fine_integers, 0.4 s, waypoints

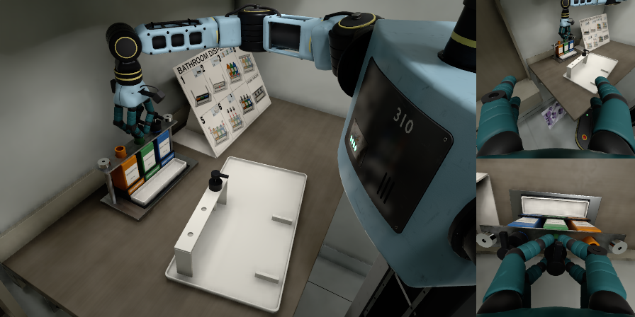R 521 -382 1034, 1 1 -100, 46 89 2, 4, tips 20 -9 130, 19 11 130, -19 10 130, -19 -11 130. L 326 283 1178, 37 -85 -37, -93 -37 -8, 112, tips 19 66 131, 19 -66 131, -19 -66 131, -19 66 131. Base. Camera 337 321 1506, -9 -77 -63, -100 7 5
52063,-38239,103407,7458,30458,235,376,1979,-932,12962,1857,1064,13033,-1857,1018,12979,-1857,-1080,13000,32571,28305,117754,17955,-12836,12914,11170,1857,6609,13104,1857,-6615,13101,-1857,-6615,13101,-1857,6613,13101,0,0,0

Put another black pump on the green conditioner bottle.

52009,-38240,102609,6902,30604,234,0,1897,-93,12655,1857,-670,12215,-1857,-462,12282,-1857,594,12189,32604,28382,117770,17954,-12839,12917,11170,1857,6612,13103,1857,-6616,13100,-1857,-6616,13100,-1857,6616,13100,88,26,0
